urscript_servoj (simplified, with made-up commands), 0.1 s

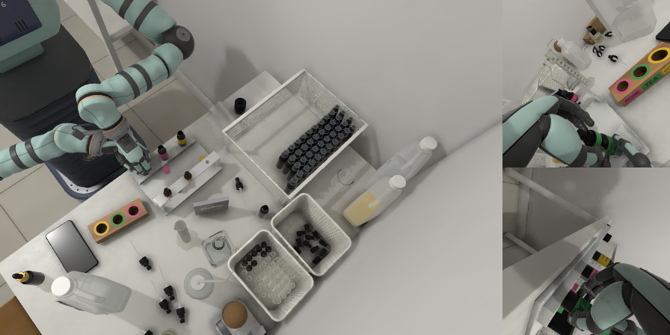R joints 39 20 -60 103 -12 -45 -8, 496 77 46, 95 4 -31, -4 100 1, 18, tips 13 21 105, 20 53 105, 6 52 105. L joints 64 37 -57 114 70 -121 118, 504 72 91, -1 5 -100, -100 -5 1, 29, tips 13 -18 104, 20 -60 105, 5 -60 105. Torso joints 186. Base. Camera 917 9 928, -23 32 -92, 66 74 9
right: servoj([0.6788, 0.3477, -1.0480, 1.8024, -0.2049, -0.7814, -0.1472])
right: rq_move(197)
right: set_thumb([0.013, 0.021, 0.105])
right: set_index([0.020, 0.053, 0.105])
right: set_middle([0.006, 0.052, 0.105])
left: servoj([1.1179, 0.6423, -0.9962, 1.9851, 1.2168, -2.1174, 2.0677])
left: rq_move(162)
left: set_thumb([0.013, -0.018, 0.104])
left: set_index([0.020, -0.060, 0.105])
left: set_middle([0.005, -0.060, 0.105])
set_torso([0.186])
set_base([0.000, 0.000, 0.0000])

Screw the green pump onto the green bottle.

right: rq_move(244)
right: set_thumb([0.014, 0.034, 0.102])
right: set_index([0.019, 0.047, 0.104])
right: set_middle([0.005, 0.047, 0.104])
left: servoj([1.0946, 0.6636, -0.9826, 2.0142, 1.1888, -2.0764, 2.0591])
left: rq_move(190)
left: set_thumb([0.013, -0.023, 0.104])
left: set_index([0.020, -0.056, 0.105])
left: set_middle([0.005, -0.057, 0.105])
set_base([0.000, 0.000, 0.0002])
